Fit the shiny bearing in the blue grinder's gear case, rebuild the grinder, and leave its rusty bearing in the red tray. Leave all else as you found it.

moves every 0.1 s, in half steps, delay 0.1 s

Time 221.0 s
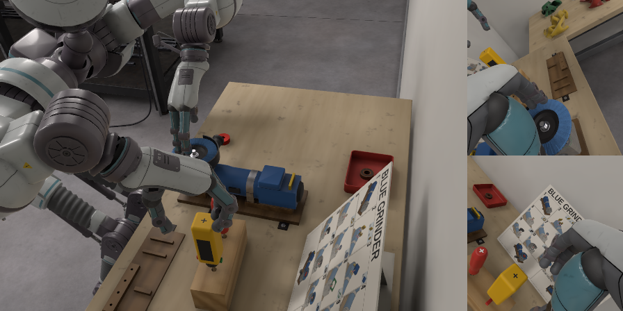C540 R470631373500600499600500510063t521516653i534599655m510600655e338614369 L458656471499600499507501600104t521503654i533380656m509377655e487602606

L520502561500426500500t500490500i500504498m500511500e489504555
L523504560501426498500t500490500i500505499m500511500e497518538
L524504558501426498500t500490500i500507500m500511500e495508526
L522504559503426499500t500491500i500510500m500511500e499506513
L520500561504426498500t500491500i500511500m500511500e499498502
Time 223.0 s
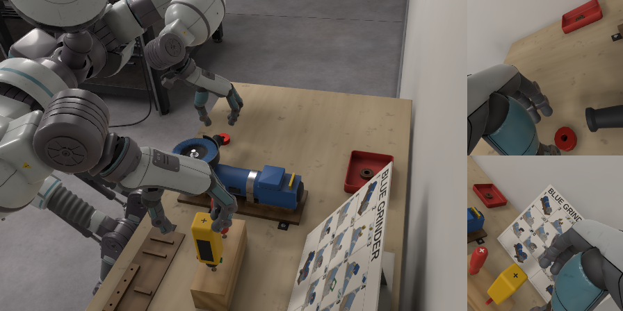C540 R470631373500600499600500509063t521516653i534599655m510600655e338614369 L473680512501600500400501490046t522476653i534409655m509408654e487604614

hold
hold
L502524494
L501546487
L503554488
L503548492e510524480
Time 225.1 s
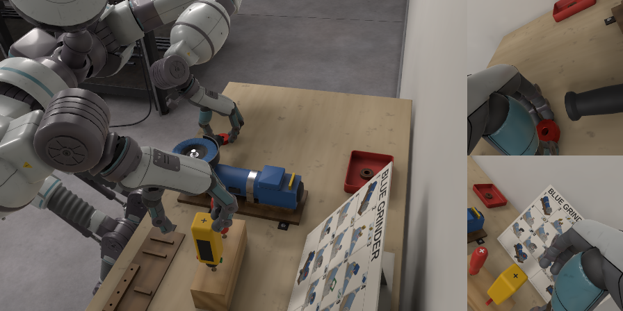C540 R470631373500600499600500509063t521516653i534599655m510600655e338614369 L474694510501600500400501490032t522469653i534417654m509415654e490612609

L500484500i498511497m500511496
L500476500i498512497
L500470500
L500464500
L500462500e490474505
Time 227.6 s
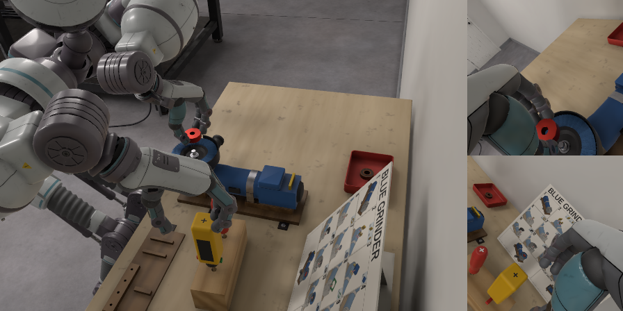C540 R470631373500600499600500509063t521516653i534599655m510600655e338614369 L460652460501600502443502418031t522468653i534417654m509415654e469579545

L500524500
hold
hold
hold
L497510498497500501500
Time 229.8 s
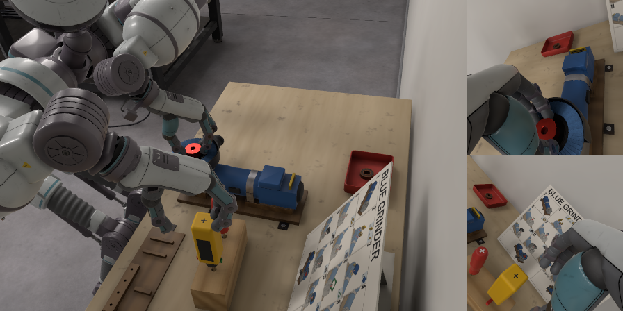C540 R470631373500600499600500510063t521516653i534599655m510600655e338614369 L459661459501600501402501481031t523467653i534417654m508415654e478587556

L497504501497610501500
L499502502499608502500e541560617
L499502502498602503500
L499502502496594502500e526568588
L500502500496586502500t500483496i499509498m501508498
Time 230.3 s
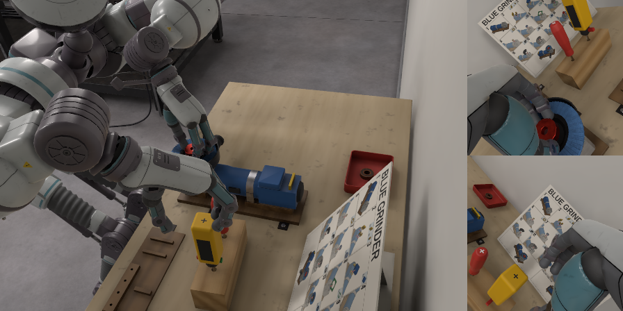C540 R470631373500600499600500510063t521516653i534599655m510600655e338614369 L460661460502600500430501571031t523468653i534417654m508415654e489600584

L498502499498582503500
L500502500498578503500e516564531
L501502498498578503500
L499500497498578503500
L499500497498578503500
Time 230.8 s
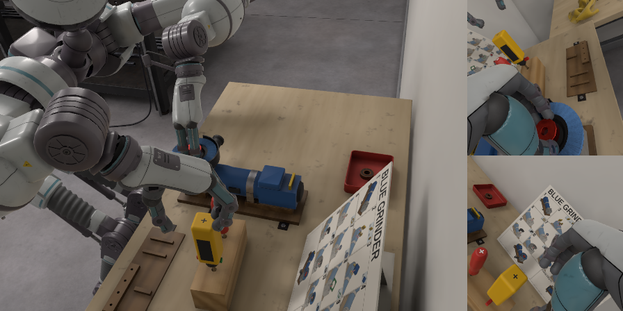C540 R470630373500600499600500510063t521516653i534599655m510600655e338613369 L460661460501600499498501600031t522468653i534418654m509415654e493617596

L499500497499578502500
L500500496499578502500e508556450
L500500496501574503500
L500500496502564501500
L499498494500538500500
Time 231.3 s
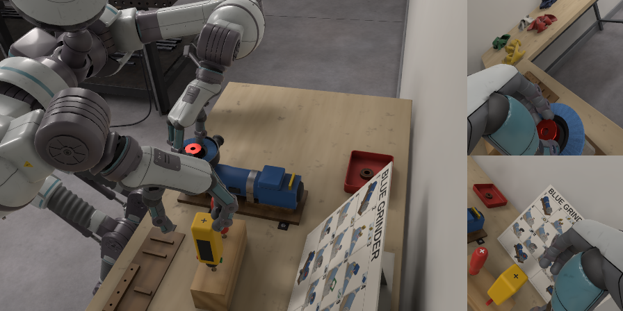C540 R470631373500600499600500510063t521516653i534599655m510600655e338613369 L460662460499600498564502577031t523468653i534418654m509416654e496634586

L498498496
Lt497482495i499507498
hold
L499498497498500503500t498487497i499505499m500505498
L501492498490500512500t500496500i500501500m500501500
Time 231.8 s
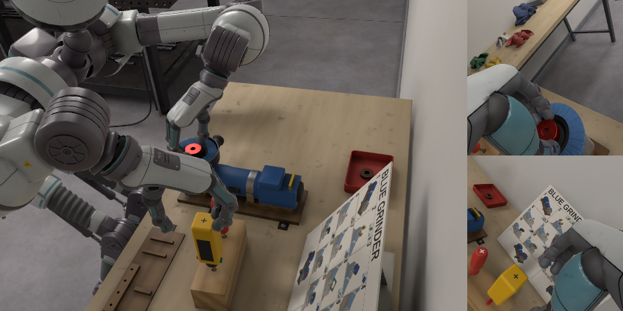C540 R470630373500600499600500510063t521516653i534599655m510600655e338613369 L460662460499600499576502565031t523469653i534419654m509416654e496637581

L503486499484500521500t501500500i500499500m500499500
L499488497485500519500t501500500
L495494490490498512500i500498500m500498500
L495500471494490506500t500499499i500498500m500498500e500504496
L498500456498484503500t499498499i500496500m500496500
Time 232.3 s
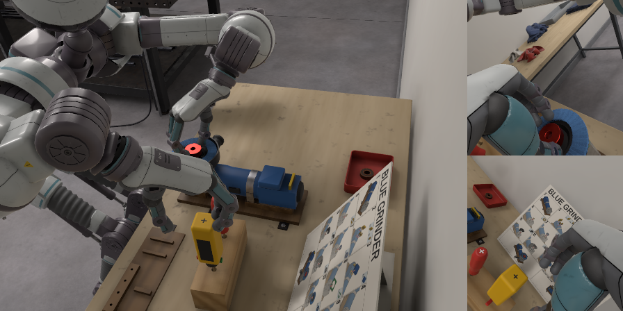C540 R470631373500600499600500510063t521516653i534599655m510600655e338613369 L460660459487598488574518564038t525475654i534418654m509415654e496646585

L493502452499480502500m500497500
L481502455500478500500t499488499
L469502466498478499500t502485499
L460500481497478501500t506484499
L460498500499478502500t509487499e500472522
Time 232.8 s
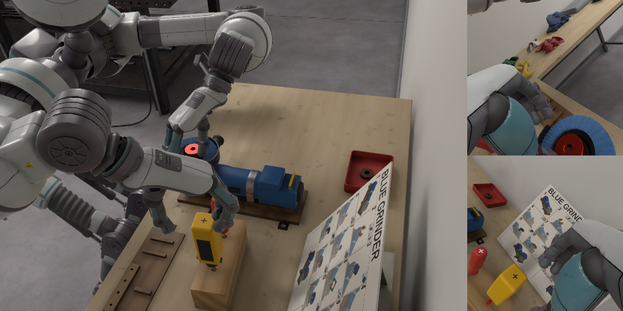C540 R471631373500600499600500509063t521516653i534599655m510600655e338614369 L458660449488598486562519576045t516478653i534414654m509412654e496642581

L466500516500478500500t509493499
L478500526498476499500t507498500
L491500532497476501500t499504501i500499500
L504500534499478502500t497507501
L518502531500480500500t496506501i500499500
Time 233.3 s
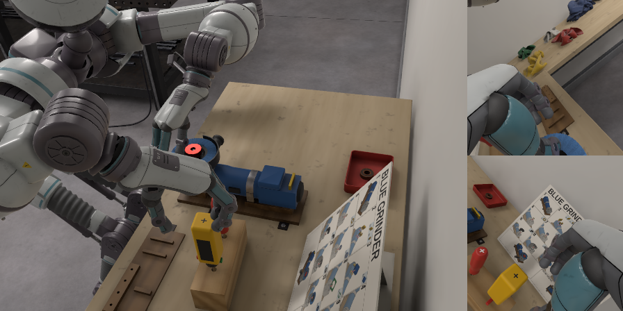C540 R470631373500600499600500510063t521516653i534599655m510600655e338614369 L451660452492598483545519587033t527466652i534413654m509412654e496635590

L533502523500480500500t496506501
L541500514500480500500t494508501e496484533
L548500500500480500500t491508501e496478521
L550504485500478500500t487507500e497480505
L542506468501478498500t485501499
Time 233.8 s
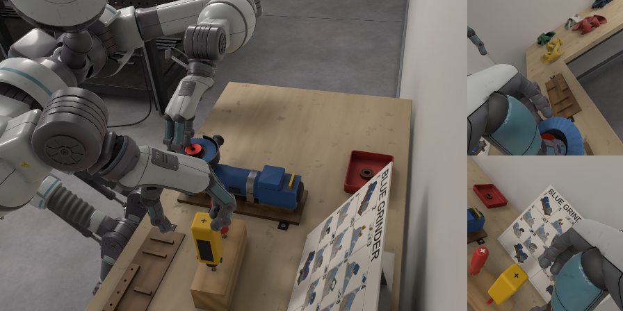C540 R470630373500600499600500510063t521516653i534599655m510600655e338614369 L457659458494598481527519594043t531475654i534413654m509412654e495630600

L528506456499480497500t488493498
L506502454498480499500t494489499
L490500460498480499500t499488499
L478498472498480499500t504488500
L469500482498480499500t507490500
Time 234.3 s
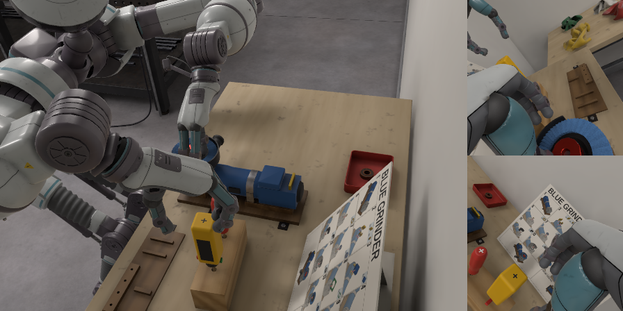C540 R470631373500600499600500509063t521516653i534599655m510600655e338614369 L464660449498598481508519598045t511478653i534413654m509412654e495624595

L463500498500478500500t510494500
L466502512501478498500t510499501e494468498
L477502525501478498500t509503501e494472510
L488500533500478500500t506505501e494480520
L504500538500478500500t503507501e495484530
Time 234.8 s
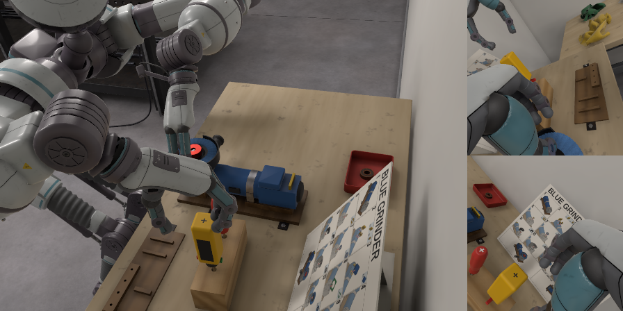C540 R470631373500600499600500509063t521516653i534599655m510600655e338614369 L456660449502598481489519598032t522465652i534413654m509412654e493617593

L517500537500480500500t500508501
L531500529501480498500t496509501
L542504520501478498500t494509501
L547504504503478499500t490506501
L550508489503480499500t489501500
